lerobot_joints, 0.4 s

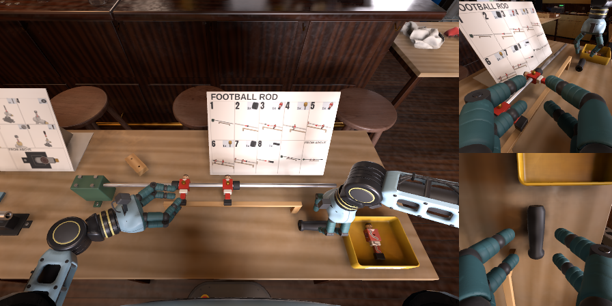R joints 55 75 -92 125 61 -68 -123, 324 -279 84, 0 0 -100, -100 1 0, 47, tips 19 -33 131, 19 31 131, -19 31 131, -19 -30 131. L joints -38 17 11 125 94 -59 7, 345 145 174, 49 -83 -27, -86 -51 0, 22, tips 19 19 131, 19 -19 131, -19 -19 131, -19 19 131. Torso joints 822. Base. Head 0 54. Camera 124 -1 692, 58 0 -81, 0 -100 0
{"right_j1.pos": 55.4, "right_j2.pos": 75.2, "right_j3.pos": -91.6, "right_j4.pos": 125.4, "right_j5.pos": 61.0, "right_j6.pos": -67.5, "right_j7.pos": -123.4, "right_grip.pos": 42, "right_thumb_x.pos": 18.7, "right_thumb_y.pos": -32.5, "right_thumb_z.pos": 130.7, "right_index_x.pos": 18.6, "right_index_y.pos": 30.9, "right_index_z.pos": 131.0, "right_middle_x.pos": -18.6, "right_middle_y.pos": 30.5, "right_middle_z.pos": 130.9, "right_ring_x.pos": -18.6, "right_ring_y.pos": -30.3, "right_ring_z.pos": 130.9, "left_j1.pos": -37.7, "left_j2.pos": 17.4, "left_j3.pos": 11.3, "left_j4.pos": 124.5, "left_j5.pos": 93.6, "left_j6.pos": -59.3, "left_j7.pos": 7.4, "left_grip.pos": 20, "left_thumb_x.pos": 18.6, "left_thumb_y.pos": 19.2, "left_thumb_z.pos": 130.8, "left_index_x.pos": 18.6, "left_index_y.pos": -18.9, "left_index_z.pos": 131.1, "left_middle_x.pos": -18.6, "left_middle_y.pos": -18.9, "left_middle_z.pos": 131.0, "left_ring_x.pos": -18.6, "left_ring_y.pos": 19.0, "left_ring_z.pos": 130.9, "t1.pos": 821.9, "forward.pos": 0.0, "left.pos": 0.0, "turn_left.pos": 0.0, "pan.pos": -0.1, "tilt.pos": 54.5}

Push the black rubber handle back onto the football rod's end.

{"right_j1.pos": 50.2, "right_j2.pos": 69.6, "right_j3.pos": -94.2, "right_j4.pos": 117.5, "right_j5.pos": 55.4, "right_j6.pos": -61.4, "right_j7.pos": -121.6, "right_grip.pos": 45, "right_thumb_x.pos": 18.7, "right_thumb_y.pos": -33.2, "right_thumb_z.pos": 130.7, "right_index_x.pos": 18.6, "right_index_y.pos": 33.0, "right_index_z.pos": 130.9, "right_middle_x.pos": -18.6, "right_middle_y.pos": 32.8, "right_middle_z.pos": 130.9, "right_ring_x.pos": -18.6, "right_ring_y.pos": -33.3, "right_ring_z.pos": 130.9, "left_j1.pos": -37.7, "left_j2.pos": 17.4, "left_j3.pos": 11.3, "left_j4.pos": 124.5, "left_j5.pos": 93.6, "left_j6.pos": -59.3, "left_j7.pos": 7.3, "left_grip.pos": 20, "left_thumb_x.pos": 18.6, "left_thumb_y.pos": 19.2, "left_thumb_z.pos": 130.7, "left_index_x.pos": 18.6, "left_index_y.pos": -19.3, "left_index_z.pos": 131.1, "left_middle_x.pos": -18.6, "left_middle_y.pos": -18.5, "left_middle_z.pos": 131.0, "left_ring_x.pos": -18.6, "left_ring_y.pos": 19.0, "left_ring_z.pos": 130.9, "t1.pos": 821.9, "forward.pos": 0.0, "left.pos": 0.1, "turn_left.pos": 0.0, "pan.pos": 0.0, "tilt.pos": 54.4}
